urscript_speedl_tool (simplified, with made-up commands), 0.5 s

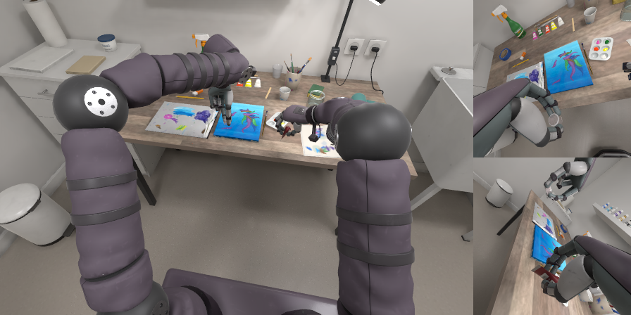R 194 608 654, -6 95 32, -84 -22 49, 12, tips 15 27 139, 24 53 141, 6 56 140, -9 34 63, -23 33 57. L -32 520 622, 8 93 -36, 20 -37 -91, 16, tips 15 -24 139, 24 -53 140, 7 -57 140, -9 -36 57, -23 -36 52. Camera 715, 0 76 65, 100 0 0

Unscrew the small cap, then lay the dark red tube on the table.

right: speedl(in_tool([-0.084, -0.005, 0.145, -0.01, 0.10, 0.56]), a=5)
right: rq_move(255)
right: set_thumb([0.000, 0.000, 0.000])
right: set_index([0.000, 0.000, 0.000])
right: set_middle([0.000, 0.000, 0.000])
right: set_ring([0.000, 0.000, 0.000])
right: set_little([0.000, 0.000, 0.000])
left: speedl(in_tool([-0.023, -0.012, 0.001, 0.56, -0.13, 0.63]), a=5)
left: rq_move(252)
left: set_thumb([0.000, 0.000, 0.000])
left: set_index([0.000, 0.000, 0.000])
left: set_middle([0.000, 0.000, 0.000])
left: set_ring([0.000, 0.000, 0.000])
left: set_little([0.000, 0.000, 0.000])
